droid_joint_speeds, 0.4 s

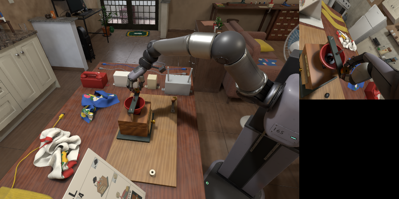R joints 139 13 -80 95 81 -62 -87, 337 -562 1064, 0 0 -100, 91 -41 0, 18, tips 12 23 104, 21 53 105, 5 54 105, -8 36 47. Torso joints 752. Base. Camera 713 -104 1501, -54 -54 -65, -70 72 -1

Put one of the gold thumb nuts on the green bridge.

[-0.77, -0.52, -0.31, 0.13, -0.31, 0.37, 2.40, 0.97, 0.004, 0.001, 0.000, 0.000, 0.000, 0.000, 0.000, 0.000, 0.000, 0.000, 0.000, 0.000, -0.002, 0.000, 0.000, 0.000]
